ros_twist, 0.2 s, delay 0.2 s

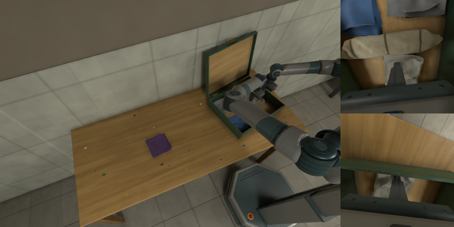R 631 -140 29, -2 14 -99, -98 -18 0, 0. L 617 -62 30, 4 -17 -99, 98 18 0, 0. Base. Camera 51 778 1168, 51 -17 -84, -36 -93 -4

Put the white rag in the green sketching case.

right_twist: {linear: {x: -0.015, y: -0.006, z: 0.002}, angular: {x: 0.00, y: 0.00, z: 0.04}}
right_gripper: {position: 0.001}
left_twist: {linear: {x: -0.019, y: -0.006, z: 0.000}, angular: {x: 0.00, y: 0.00, z: 0.00}}
left_gripper: {position: 0.001}
cmd_vel: {linear: {x: 0.000, y: 0.000}, angular: {z: 0.00}}
